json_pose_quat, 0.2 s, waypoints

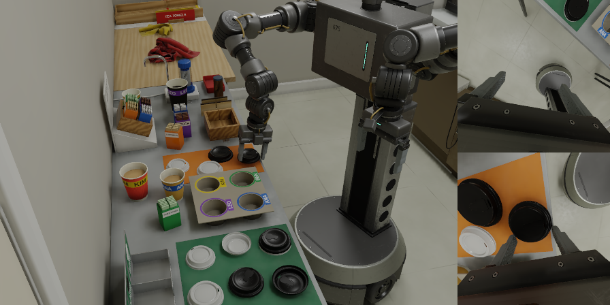R 491 -65 30, 12 -5 -99, -93 34 -13, 72. L 434 416 282, 0 0 -100, 0 -100 0, 110. Base. Camera 1247 1000 955, -43 -70 -57, -84 55 -3
{"right": {"position": [0.491, -0.065, 0.030], "rotation": [0.035, -0.571, 0.818, -0.057], "gripper": 0.072}, "left": {"position": [0.434, 0.416, 0.282], "rotation": [0.000, -1.000, 0.000, 0.000], "gripper": 0.110}, "base": [0.000, 0.000, 0.000]}

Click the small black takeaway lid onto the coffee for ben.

{"right": {"position": [0.492, -0.065, 0.054], "rotation": [0.036, -0.570, 0.819, -0.055], "gripper": 0.070}}
